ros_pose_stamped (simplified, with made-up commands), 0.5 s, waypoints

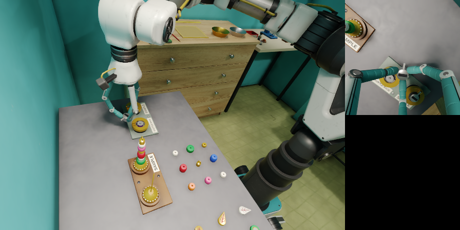R 642 -174 74, 0 0 -100, 34 -94 0, 20, tips 0 -16 199, 14 8 199, -14 9 199. Base. Camera 662 234 493, -28 -66 -70, -96 25 15
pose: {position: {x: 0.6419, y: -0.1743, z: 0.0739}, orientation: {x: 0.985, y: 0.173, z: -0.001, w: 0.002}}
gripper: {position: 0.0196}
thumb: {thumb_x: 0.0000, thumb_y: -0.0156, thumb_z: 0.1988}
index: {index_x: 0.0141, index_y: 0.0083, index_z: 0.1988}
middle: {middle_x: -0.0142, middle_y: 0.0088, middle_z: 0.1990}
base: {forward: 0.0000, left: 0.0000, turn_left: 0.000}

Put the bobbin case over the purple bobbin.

pose: {position: {x: 0.5996, y: -0.1738, z: 0.0587}, orientation: {x: 0.991, y: -0.133, z: -0.003, w: 0.001}}
gripper: {position: 0.0047}
thumb: {thumb_x: 0.0000, thumb_y: -0.0062, thumb_z: 0.1958}
index: {index_x: 0.0019, index_y: 0.0009, index_z: 0.1940}
middle: {middle_x: -0.0020, middle_y: 0.0004, middle_z: 0.1942}
base: {forward: -0.0006, left: 0.0005, turn_left: 0.000}
